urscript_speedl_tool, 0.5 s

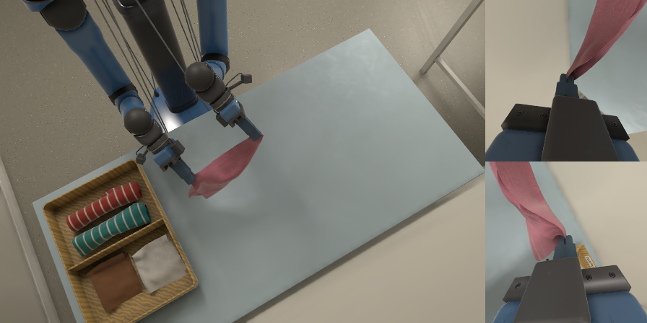R -200 1052 295, 58 55 -60, -3 -72 -69, 2. L -7 973 400, 64 58 -50, -12 72 68, 2. Base. Camera 1318, -4 95 31, 100 4 0

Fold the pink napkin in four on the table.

speedl(in_tool([0.040, -0.020, 0.105, 0.02, 0.33, 0.51]), a=5) # right
rq_move(241) # right
speedl(in_tool([-0.011, -0.089, 0.021, -0.08, -0.41, 0.33]), a=5) # left
rq_move(255) # left
set_base([0.000, 0.000, 0.000])
